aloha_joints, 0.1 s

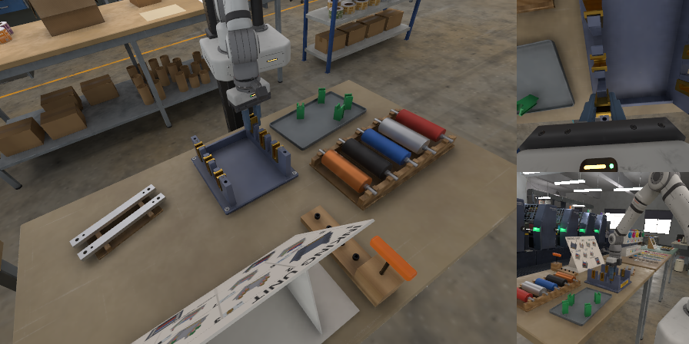R joints 12 35 108 0 37 -23, 561 -109 86, -1 0 -100, 19 -98 0, 22. Torso joints 568. Base. Camera 1176 -272 552, -66 17 -73, 35 93 -9
[0.213, 0.617, 1.881, -0.005, 0.652, -0.396, 0.20, 0.568, 0.000, 0.000, 0.000]

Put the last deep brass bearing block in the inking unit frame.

[0.212, 0.646, 1.881, -0.005, 0.621, -0.395, 0.00, 0.568, 0.000, 0.000, 0.000]
